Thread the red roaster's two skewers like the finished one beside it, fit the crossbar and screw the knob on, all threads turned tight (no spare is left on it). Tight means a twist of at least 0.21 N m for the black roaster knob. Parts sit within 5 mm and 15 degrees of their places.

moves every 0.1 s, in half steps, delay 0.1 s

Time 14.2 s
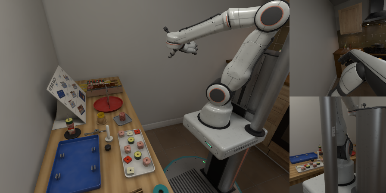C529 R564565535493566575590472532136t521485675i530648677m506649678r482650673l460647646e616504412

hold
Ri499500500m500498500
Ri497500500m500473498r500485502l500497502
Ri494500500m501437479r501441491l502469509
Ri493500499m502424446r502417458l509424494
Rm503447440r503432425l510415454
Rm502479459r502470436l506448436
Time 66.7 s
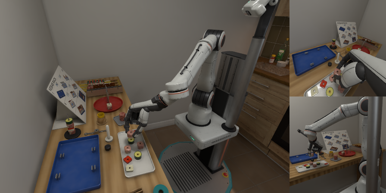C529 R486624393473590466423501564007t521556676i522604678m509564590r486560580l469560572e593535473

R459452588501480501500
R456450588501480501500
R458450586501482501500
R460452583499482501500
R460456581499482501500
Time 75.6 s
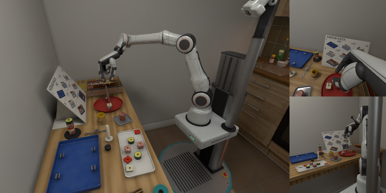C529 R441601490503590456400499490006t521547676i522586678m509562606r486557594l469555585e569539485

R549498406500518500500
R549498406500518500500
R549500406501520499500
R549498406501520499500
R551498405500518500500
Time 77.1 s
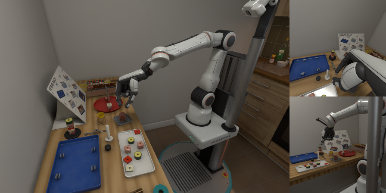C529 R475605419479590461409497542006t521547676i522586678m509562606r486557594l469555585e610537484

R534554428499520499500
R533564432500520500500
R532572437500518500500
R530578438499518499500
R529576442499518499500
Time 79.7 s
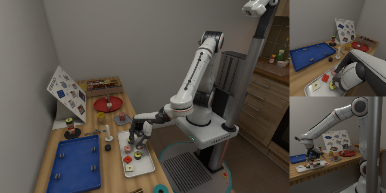C529 R490637387467590470428497570006t521547676i522586678m509562606r486557594l469555585e587536463

R477524478
R469532468
R468540467
R472538471
R484530485
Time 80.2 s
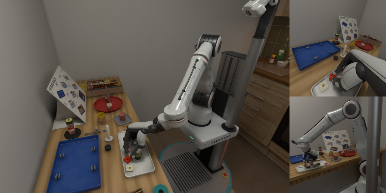C529 R482646379467590471428497570006t521547676i522586678m509562606r486557594l469555585e580539454

R496516496
hold
R503502503
hold
Rt499501501i500499500
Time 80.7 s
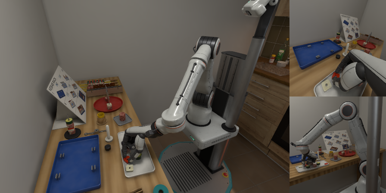C529 R481649377467590470428497570005t522547676i522586678m509562606r486557594l469555585e577540450

Rt499503501
Rt499504501
Rt499505500
Rt499506500
Rt499506500
Rt499507499
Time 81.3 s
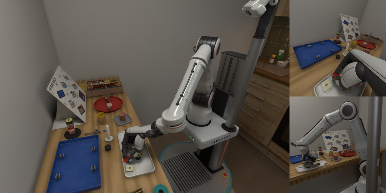C529 R481649377467590470428497570000t522552678i522586678m509562606r486557594l469555585e578540450

R499504504t499504498i500498499
Rt499506497i501493498m500500498r500500498l501500498
Rt499508497i501490497m500499495r500500496l501501496
Rt500510497i502489497r500500496
Rm500500495r500500496l501501496
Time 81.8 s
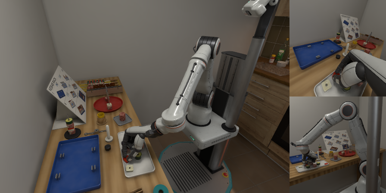C529 R481649377467590470428497570000t523556676i522584678m509562603r486557592l470556583e577540450

Rm500500495r500500496l501501496
Ri501490497r500501496
Rm500500496r500501496l500501497
Rm500500496r500501496l500501497
R500498503
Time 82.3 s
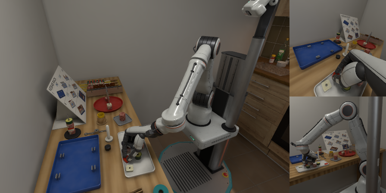C529 R481649377467590470428497570000t523556677i523584678m509562596r486558585l470558577e577540450

R500490503m500500496r500501496l500501497
R501474501t499509498i501492498m500501496l500501497
R502456507t500506499i501495499r499502498
R495450528500504500500t500505499i500496499m500501500r499502501l500499501
R485452554499506499500m500500502r499501502l501499502
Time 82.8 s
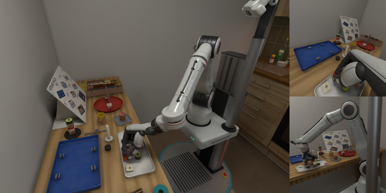C529 R481642379467590471429496570000t521556677i523583678m509563590r486559580l469559573e580539454

R478462576499508499500t500505498m500500503r500500502l501499503
R473468590500510500500m500500503r500499502
R473472593500512500500i501495498
R472474594500512500500t501506498i501493498m500500499r500500499
R472474594500512500500t501507498r500501498l500501498
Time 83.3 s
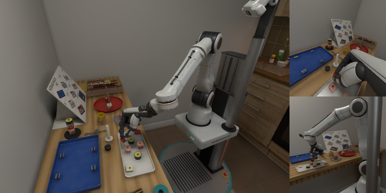C529 R475634398465590472434498575000t521556677i522584678m509563594r486559584l469558576e585536464

R473472596500512500500t501509497i501492497m500501497r500501497
R473472596501512499500t501510497i501491497m500501497r500501497l500501498
R472474594503512500500i501490497
R472474594501512501500r499501498l500500499
R473474593500512500500m500500499
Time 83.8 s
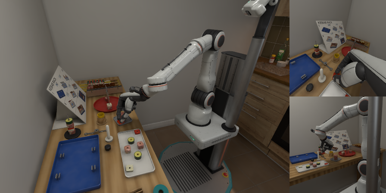C529 R467626427463590476443499582000t521556677i522584678m509564590r486560580l469559573e593535474

R473474593500512500500
R472472594501514501500
R472472594501514501500
R472474594501512501500
R473474593501512501500
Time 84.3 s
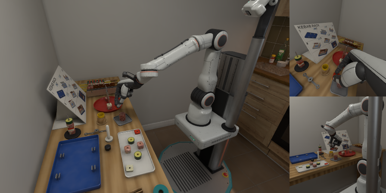C529 R460620450462590478451500587000t521556677i522583678m509564589r485561579l468559573e596535476

R473474593501512501500
R472474591500512500500
R472474591501512499500
R473474590503512500500
R476476581501512501500
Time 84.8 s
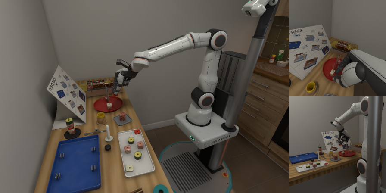C529 R452612479460590482461501592000t521556677i522583678m509564589r485561579l468559573e594535475

R482482560501508501500
R488488536501506501500
R495494517
Rt501507498i501494498
Rt501505499i501496499m500499501r500500501l501500501
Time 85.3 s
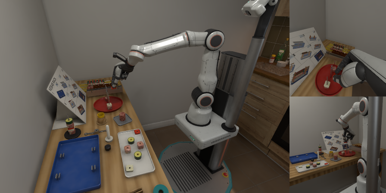C529 R448609491459590484466501594000t521556677i522583678m509564589r485561579l468559573e591535475

Rm500499503r500499503l502499502
R501500499m500499504l502499503
Rr500499503
R501500499
R501500496
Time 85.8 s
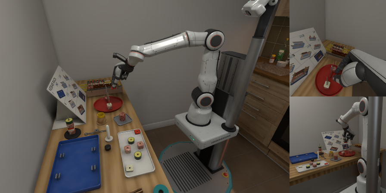C529 R448609490459590485466500594000t521556677i523584678m509563593r486559583l469558576e591535475

Rm500500502l500500501
hold
hold
R501498501
hold
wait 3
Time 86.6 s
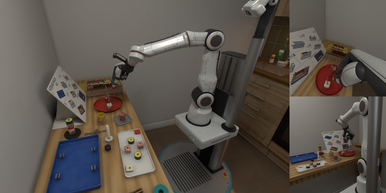C529 R448609490459590485466500594000t521556677i523584678m510563595r486559584l469558576e591535475

R494500497
R487502493
R474506487
R465508481
R467510483
R474514487
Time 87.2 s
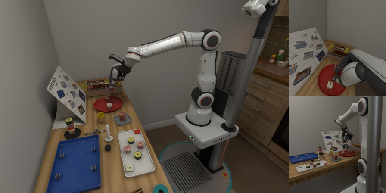C529 R442611487459590485466500594000t521556677i523584678m510563595r486559584l469558576e584536474

R487516493
R497520497
R503530500
R501544501
R501562501
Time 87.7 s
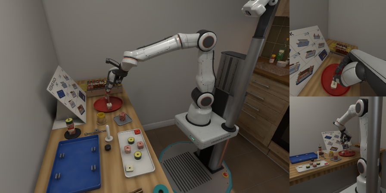C529 R439617485459590485466500594000t521556677i523584678m510563595r486559584l469558576e580536474

R501572501m500500499
R501574501501500501500t500505498
R503564500t500506498i500494498r500500499l501500499
R503544500500500500500t501507498i501493498m500500498r500501498l501500498
R501526501t501506498i501494498m500501497r500501497l501501498
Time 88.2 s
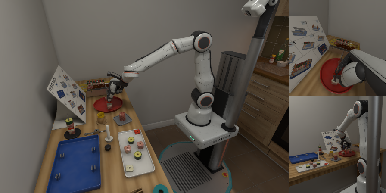C529 R439635485459590485466500594000t521556677i523584678m510563594r486559584l469558576e575537473

Rt501504499i501496499m500500499r500500499l501500499
R503500500m499500501r500500501l501500501
hold
Rm500500502r500500502
Rl501500501
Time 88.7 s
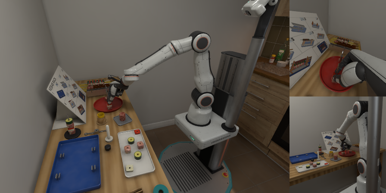C529 R439638485459590485466500594000t522556677i523584678m509563594r486560584l470558576e573538473

Rt500501499i500497499m500500503r500499502l501499502
Rt500496499i500499499m500500503r500498506l500500504
Rt500493500i499500500m500497507r500500506l501498507
R501498501t499492500m500498507r499501505l501498506
Ri499501500m500498505r500500503
Rt500498500m499501503r500499502l500500502
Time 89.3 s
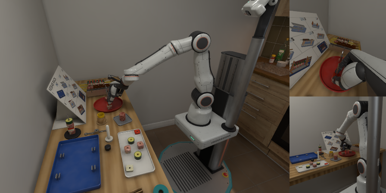C529 R439638486459590485466500594002t521549676i522584678m509560602r486559591l470556583e573538473

R500498503m499501502l500500501
Rm500501502r500499502
R500498503
R503494506
R514478508
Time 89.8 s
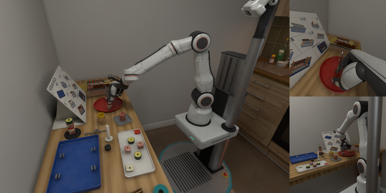C529 R438638486459590485466500594004t521548676i522585678m509561605r486557594l470555585e573538473

R527462509t500497500i500503500
R544452506t500491500i499509500
R558454497499500501500t500488500i499511500
R564474467500500503500t500491500
R563496436500502503500t500496500
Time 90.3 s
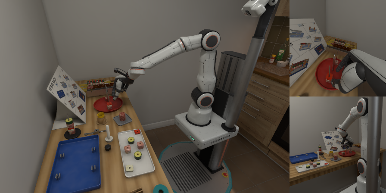C529 R451628485457589485466500594020t521537676i521595678m509562606r486557594l470555585e589535475

R560508419499502504500
R559512416496500504500i500501500
R561514414497500503500
R558514415497502503500
R559514413497500503500
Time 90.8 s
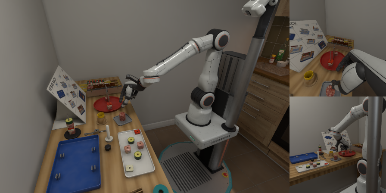C529 R467630462452586485469499595022t521536676i522597678m509562606r486557594l470555585e599535477

R559514413496500504500
R558512415496500504500
R559512416497500503500
R558514415496500502500
R558514415496500502500
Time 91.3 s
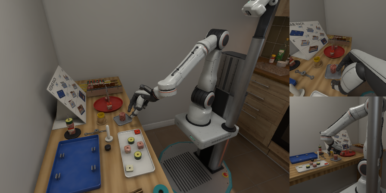C529 R483633438447583485470499595022t521536676i522597678m509562606r486557594l470555585e598535479

R559514413497500503500
R559514413496500504500
R559514413496500504500
R558512415497498503500
R555512418497498503500
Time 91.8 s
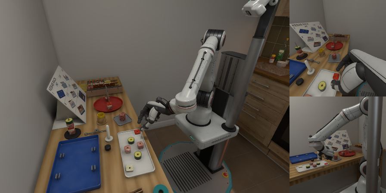C529 R499636415442580484472498596022t521536676i522597678m509562606r486557594l470555585e592535471

R553512423496500502500
R539510444496500502500
R524506465
R509502484
hold
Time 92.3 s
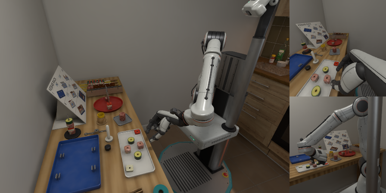C529 R508638402441579484473499596022t521536676i522597678m509562606r486557594l470555585e590536463

hold
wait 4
R500498503
hold
hold
hold
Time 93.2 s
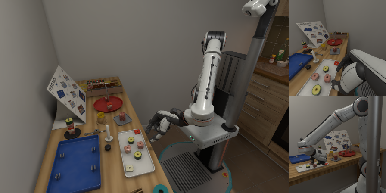C529 R508638401441579483472500596022t521536676i522597678m509562606r486557594l470555585e590536463

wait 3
R492504500
R483510498
R467520491
R457526487
R456530486
R463530490
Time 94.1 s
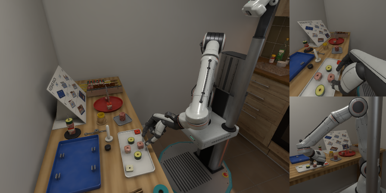C529 R501643399441579483472500596022t521536676i522597678m509562606r486557594l470555585e586537457

R480526495
R494516500
R501506501
hold
hold
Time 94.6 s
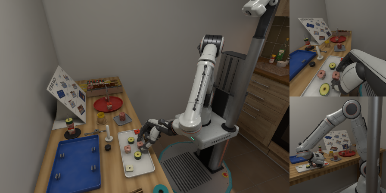C529 R496649398441579483472500596022t521536676i522597678m509562606r486557594l470555585e583539452

R500498503t501503500i500498500
Rt500505500i500495500
hold
Rt500504500i500495500
Rt500504500i500495500
Rt500501500i500499500
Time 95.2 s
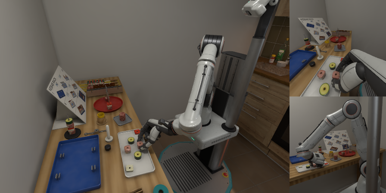C529 R496649398441579483472500596015t521541677i522592678m509561605r486557594l470555585e583539452

Rt500504499i500496499m500500498r500500498l500500499
Rt501508498i501492498m500499495r500500496l501500496
Rt501509497i501491497r500500496
Rt500510497i501489497m500500495r500500496l501501496
Rt500510498m500500495r500500496l501501496
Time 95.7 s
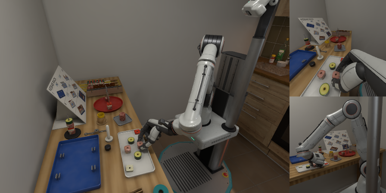C529 R496649398441579483472500596012t522542676i522590678m509561601r486557590l470556581e583539452

Rr500500496
Rm500500496r500501496l500501497
R500496503m500500496r500501496l500501497
R500480503
R499462504m500501496r499501496l500501497
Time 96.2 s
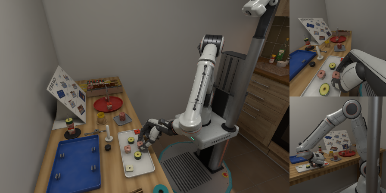C529 R496647398441579483472500596012t521542676i522590678m510561593r486558583l470558575e583539453

R492448517
R483444536
R469454559m499502498r500502499l500501499
R459464579500502503500
R456470588
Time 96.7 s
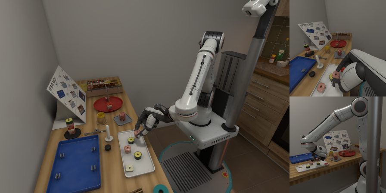C529 R490634410441579483472500596013t521542676i522590678m509564589r486560580l469559573e588536466

R456470588r499502499
R456470588500502500500
R456472588
R456472588
R455470586501504501500
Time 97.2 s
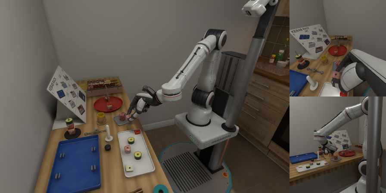C529 R479628431441579482472501596014t521542676i522590678m509564589r485561579l469559572e595535476

R455470586
R456472585
R456472588
R456470588
R455470586501504501500
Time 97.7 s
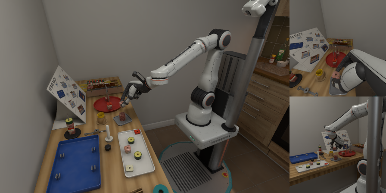C529 R465619457441579483473501596013t521542676i522590678m509564589r485561579l469559572e603536479

R455470586
R455470586
R455470586
R458472583
R463476575500504503500
